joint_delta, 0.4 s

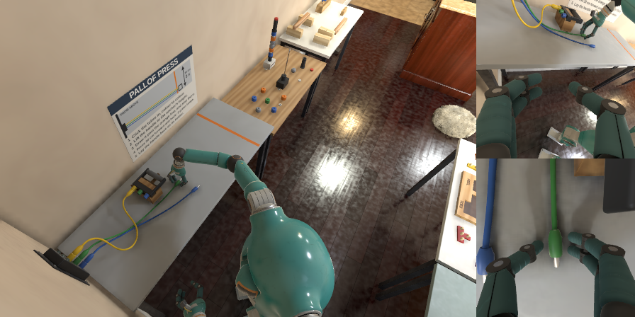R joints 5 66 15 73 73 -84 26, 352 -643 18, 19 11 -98, 68 -73 5, 36, tips 0 -27 145, 12 26 146, -12 26 146. L joints 31 20 -20 125 -118 78 -91, 375 -35 163, 18 -84 -52, -88 -37 31, 40, tips 0 29 145, 12 -28 146, -12 -28 146. Torso joints 480. Base. Camera 281 213 1405, -19 -55 -81, -96 26 4

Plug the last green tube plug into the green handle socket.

R498498500501499503500467t500514499i500487499m500487500 L501500500500499500501501t500500500i500500500m500500500 B500500500
